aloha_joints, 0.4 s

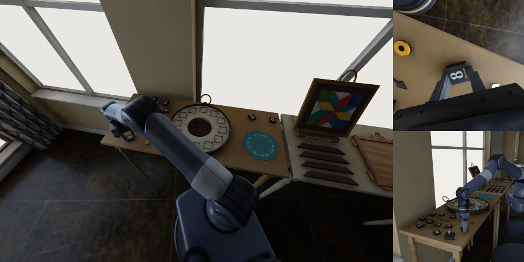R joints -35 73 41 0 66 25, 581 362 18, 0 -1 -100, -16 99 0, 39. Torso joints 516. Base. Camera 10 132 734, 56 -18 -81, -30 -95 0
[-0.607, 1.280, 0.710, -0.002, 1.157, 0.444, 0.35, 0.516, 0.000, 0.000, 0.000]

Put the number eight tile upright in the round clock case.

[-0.591, 1.222, 0.787, 0.000, 1.135, 0.376, 0.26, 0.516, 0.000, 0.000, 0.000]
